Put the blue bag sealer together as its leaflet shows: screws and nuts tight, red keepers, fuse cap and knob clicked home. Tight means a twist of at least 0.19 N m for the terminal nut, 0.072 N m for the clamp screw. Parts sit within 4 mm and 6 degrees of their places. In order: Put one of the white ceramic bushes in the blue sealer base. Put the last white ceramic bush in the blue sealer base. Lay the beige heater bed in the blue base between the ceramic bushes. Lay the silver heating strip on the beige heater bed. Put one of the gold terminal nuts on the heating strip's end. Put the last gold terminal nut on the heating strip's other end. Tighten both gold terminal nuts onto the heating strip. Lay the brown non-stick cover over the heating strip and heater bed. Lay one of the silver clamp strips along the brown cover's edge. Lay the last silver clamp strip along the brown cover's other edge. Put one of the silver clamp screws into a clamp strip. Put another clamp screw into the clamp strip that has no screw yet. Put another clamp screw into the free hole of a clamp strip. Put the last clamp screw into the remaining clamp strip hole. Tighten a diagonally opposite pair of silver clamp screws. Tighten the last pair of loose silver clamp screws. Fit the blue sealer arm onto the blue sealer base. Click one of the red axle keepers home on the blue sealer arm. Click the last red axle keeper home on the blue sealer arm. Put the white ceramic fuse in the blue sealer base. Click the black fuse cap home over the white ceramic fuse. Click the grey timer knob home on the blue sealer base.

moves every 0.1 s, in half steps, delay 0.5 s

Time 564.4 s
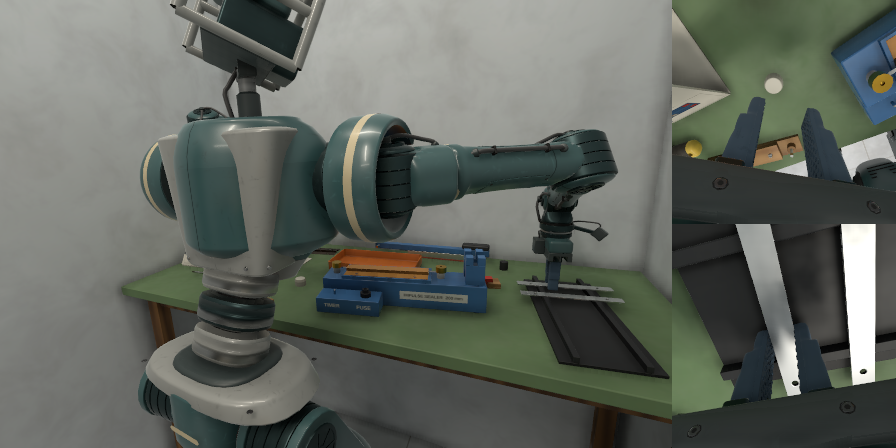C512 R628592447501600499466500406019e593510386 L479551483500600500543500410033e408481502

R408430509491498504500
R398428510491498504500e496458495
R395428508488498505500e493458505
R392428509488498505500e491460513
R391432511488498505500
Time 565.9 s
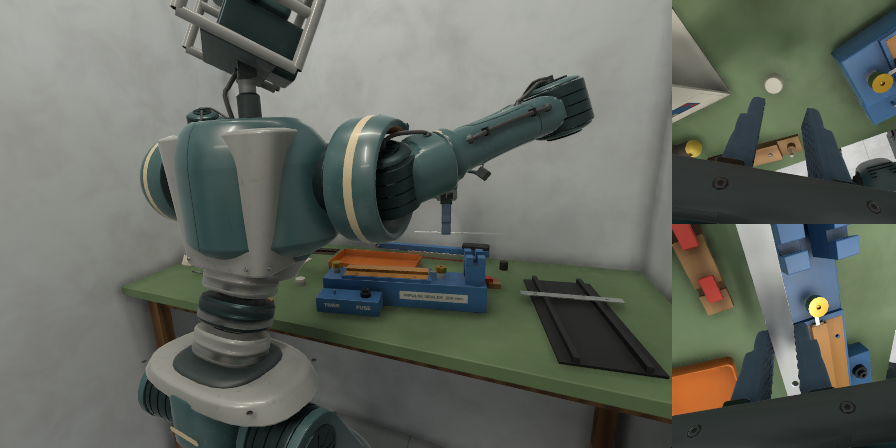C512 R561556454493597478471477407019e588489394 L479551483500600500543500410033e408481502

R439558507494500503500
R465546506
R485526503
hold
hold
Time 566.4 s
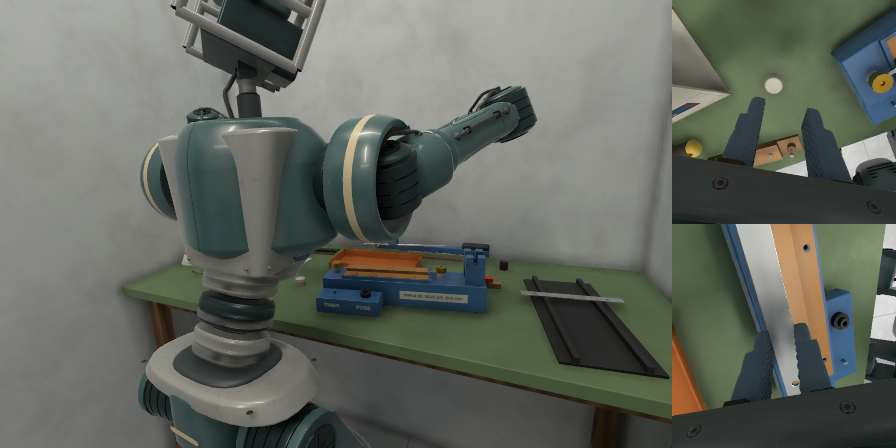C512 R530565457491594468473467410019e578489415 L479551483500600500543500410033e408481502

hold
hold
hold
R500504500500498500500
R499508502
R499510502
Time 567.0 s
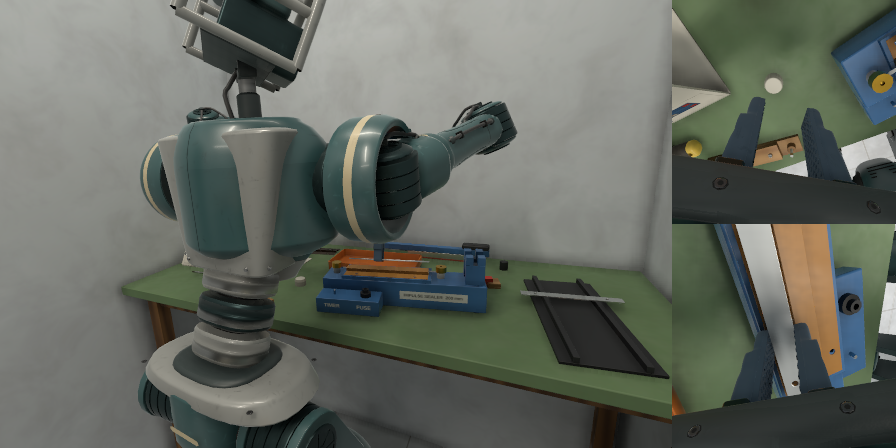C512 R523573458490593466473464411019e574495423 L479551483500600500543500410033e408481502

R499508502
R500506500
R500506500
R500508500
R500508500
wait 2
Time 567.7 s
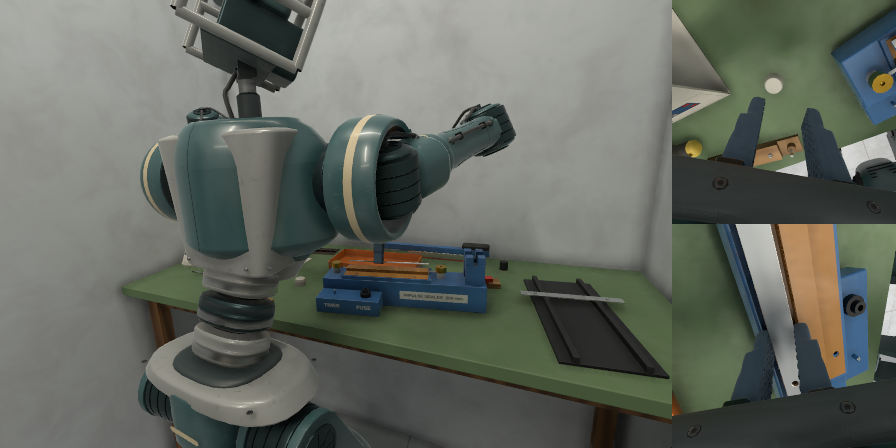C512 R522575458490593466474464410019e573496423 L479551483500600500543500410033e408481502

hold
R500504500498500499510
R500504500498500499506
hold
R501504498500500500500
R501498498
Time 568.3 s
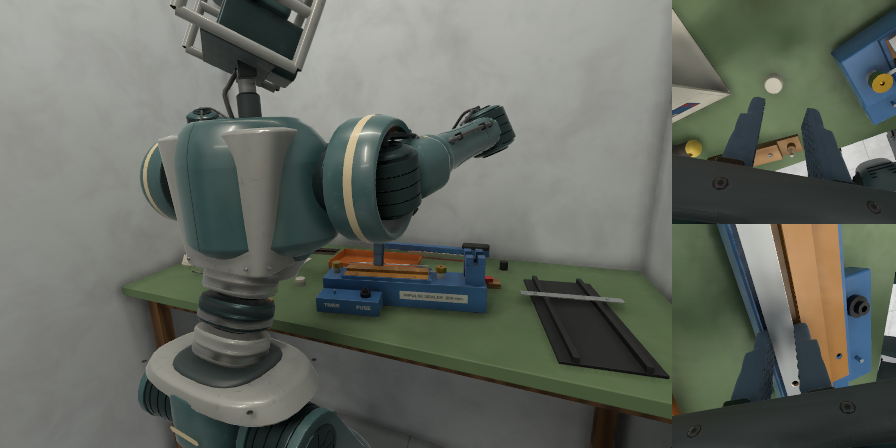C512 R522576458490593466474464410019e573496423 L479551483500600500543500410033e408481502

R501486498
R515470494501488498500
R543458489504468500500
R577454481506442501500
R607456472509420500500
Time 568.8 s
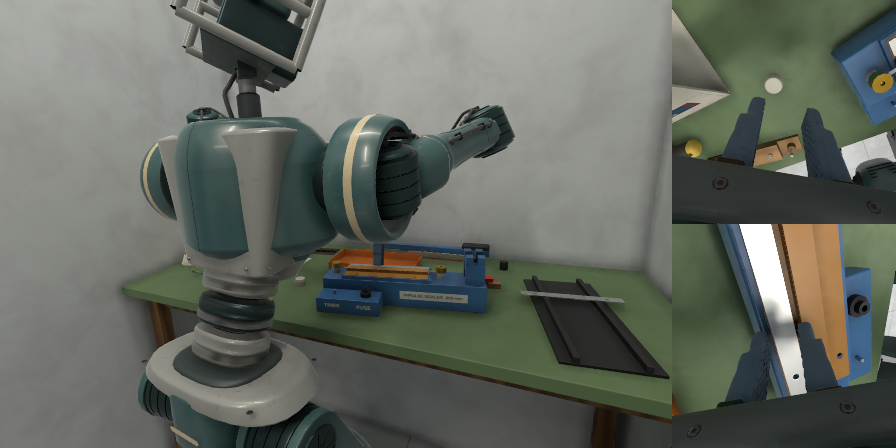C512 R522576458490593465474464410025e573496424 L479551483500600500543500410033e408481502

R623460467511408501500
R628460468510402503500e549484399
R627462469509400505500e545492390
R627464469508400507500e539502380
R621472471507402508500e531516382
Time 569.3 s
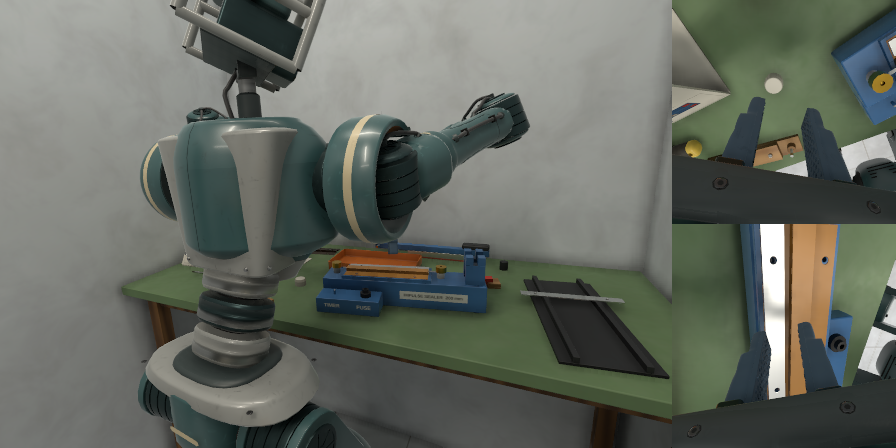C512 R534567455501595468503468405025e577492418 L479551483500600500543500410033e408481502

R614482471504406509500e522526389
R609498473503408511500e514532400
R609522473501410510500
R607544472500410509500
R605560471497412510500
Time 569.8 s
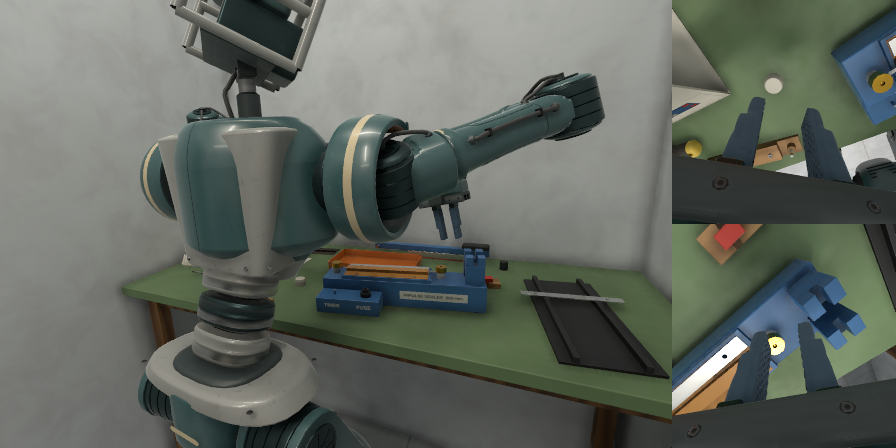C512 R569556447517598487579478442025e589489390 L479551483500600500543500410033e408481502

R602566472497414510500
R600568473495416509500
R599566470496416507500
R598564472494418506500e504512523
R592562473493422505500
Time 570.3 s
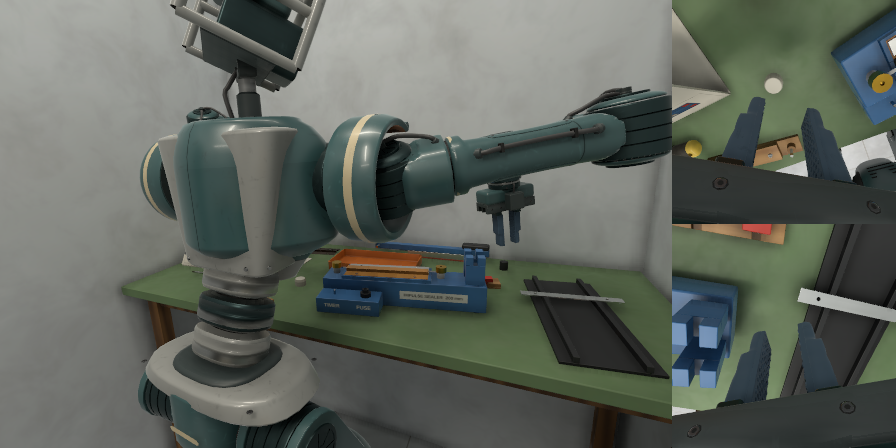C512 R595560440513599501598487513025e593498364 L479551483500600500543500410033e408481502

R569554483494440503500
R541548488497464501500
R518528496500482500500 L500500500
hold
hold
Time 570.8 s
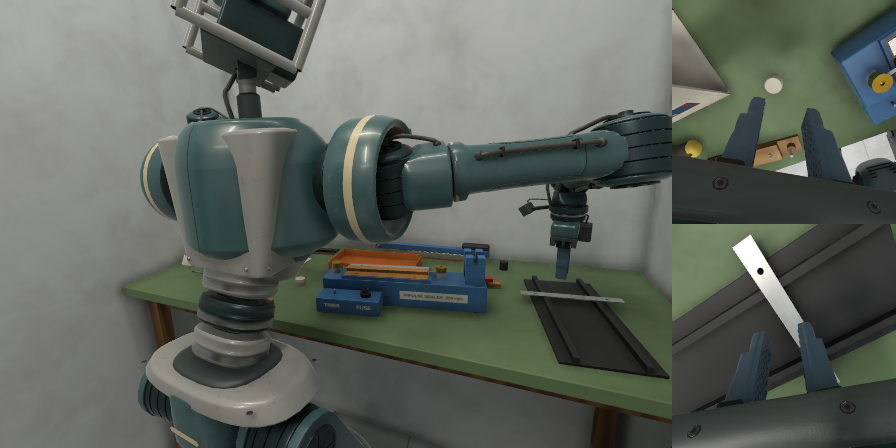C512 R626579431502600502556498583025e594505363 L479551483500600500543500410033e408481502

R499500502
hold
hold
R500504500498500499505
R502508501
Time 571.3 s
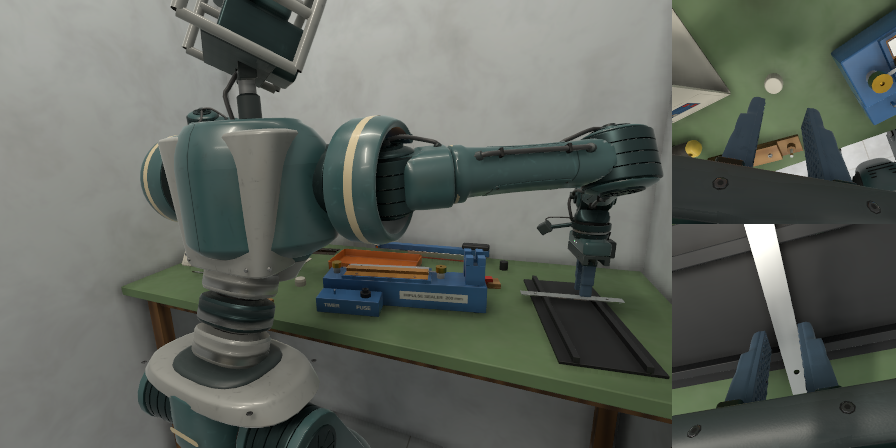C512 R633588428500600500534500594025e594509369 L479551483500600500543500410033e408481502

R504512500
R503512499
R500512500
R500512500
R500510500
R500508500
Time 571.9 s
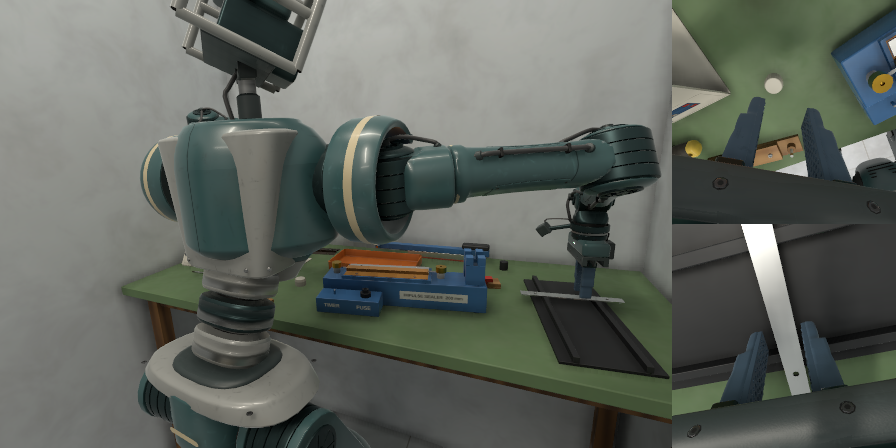C512 R634589428501600499534501594030e594509369 L479551483500600500543500410033e408481502

hold
hold
hold
R500500500500500500470
hold
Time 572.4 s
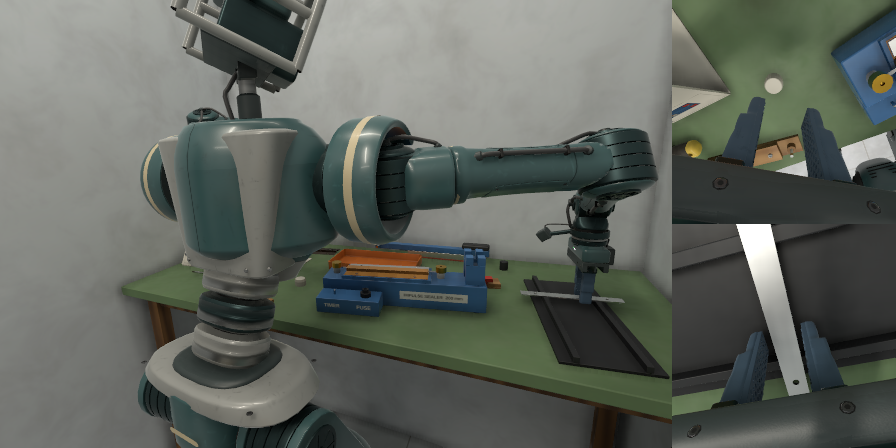C512 R634592428500600499534501594030e594510370 L479551483500600500543500410033e408481502

hold
hold
hold
hold
hold
hold
